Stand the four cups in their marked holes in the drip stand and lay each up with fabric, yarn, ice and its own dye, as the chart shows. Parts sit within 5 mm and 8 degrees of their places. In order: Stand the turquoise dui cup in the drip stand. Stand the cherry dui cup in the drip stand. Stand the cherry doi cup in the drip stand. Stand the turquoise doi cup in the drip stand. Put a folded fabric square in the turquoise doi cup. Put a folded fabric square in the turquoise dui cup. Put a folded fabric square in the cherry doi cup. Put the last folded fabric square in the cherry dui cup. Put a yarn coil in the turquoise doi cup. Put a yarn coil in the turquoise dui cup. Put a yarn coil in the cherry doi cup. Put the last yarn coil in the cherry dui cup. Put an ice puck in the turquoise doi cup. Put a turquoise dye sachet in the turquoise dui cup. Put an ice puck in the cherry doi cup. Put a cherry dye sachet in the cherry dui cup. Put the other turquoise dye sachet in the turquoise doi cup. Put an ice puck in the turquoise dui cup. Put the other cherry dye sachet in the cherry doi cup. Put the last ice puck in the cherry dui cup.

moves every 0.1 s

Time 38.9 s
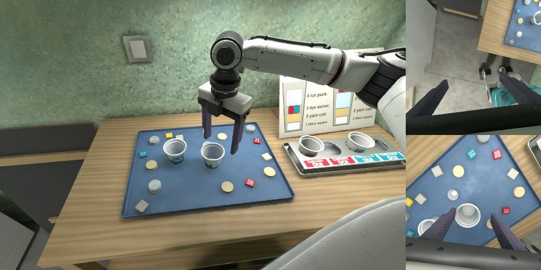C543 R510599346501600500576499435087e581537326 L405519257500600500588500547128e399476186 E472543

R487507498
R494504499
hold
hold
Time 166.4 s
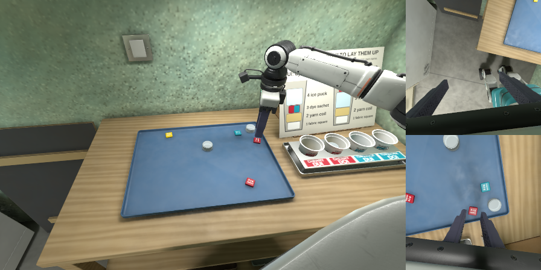C543 R548609372500600500526500596036e598545316 L405518257500600500588500547128e399476186 E472543

R502518499500501500500
R501522499
R501519500
R500512500
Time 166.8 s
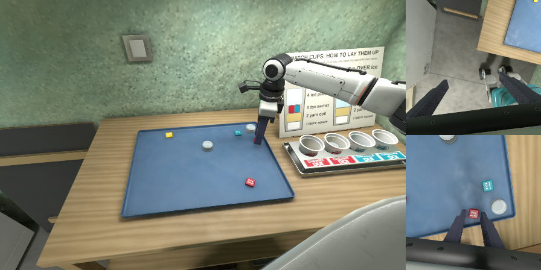C543 R549618371500600500527500596036e599547315 L405518257500600500588500547128e399476186 E472543

R500506500
hold
hold
R500499500500500500485
hold
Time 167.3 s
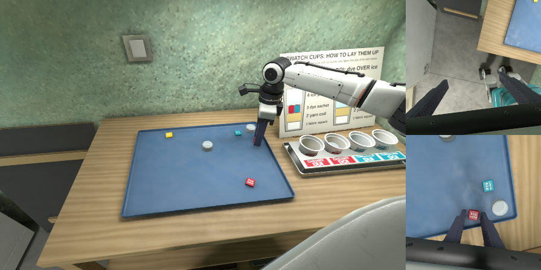C543 R549619371500600500527500596036e599548315 L405518257500600500588500547128e399476186 E472543

hold
hold
hold
hold
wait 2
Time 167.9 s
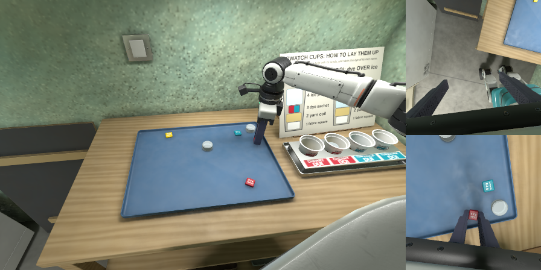C543 R549619371500600500527500596023e599547315 L405518257500600500588500547128e399476186 E472543

R500495500
R500488500500501500500
R501479499500503500500
R504472498500506500500
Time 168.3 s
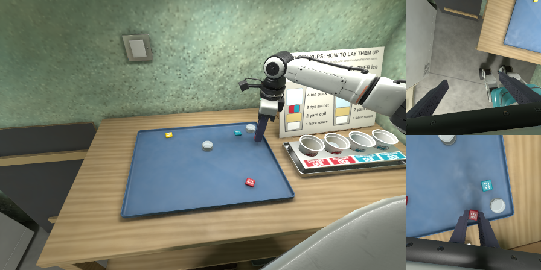C543 R549614371500600500529500596023e599546315 L405518257500600500588500547128e399476186 E472543

R512469495500514500500
R519471491500523499500
R524478489500527499500
R527484488500528500500
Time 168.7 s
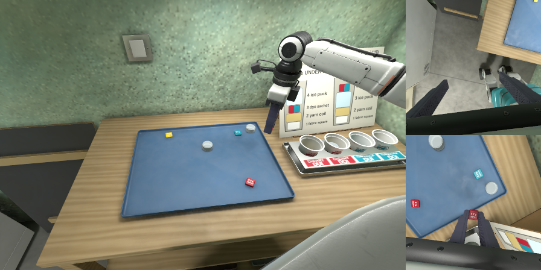C543 R555603369500600500552499586023e605542311 L405518257500600500588500547128e399476186 E472543

R528489487499528500500
R528492487499527500500
R528493487500527500500
R529494487500528500500
